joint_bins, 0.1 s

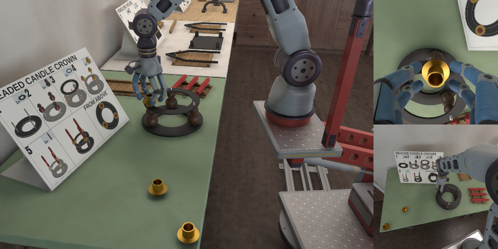R joints 0 22 113 0 45 43, 795 -2 124, 0 0 -100, 72 -69 0, 45, tips 19 -31 146, 18 30 146, -18 30 146, -18 -31 146. Torso joints 355. Base. Camera 723 1045 644, -4 -85 -52, -100 5 0

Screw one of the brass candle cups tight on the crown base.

128 128 128 127 128 87 91 128 128 128 128 128 128 128 128 128 128 128 128 128 128 128 128
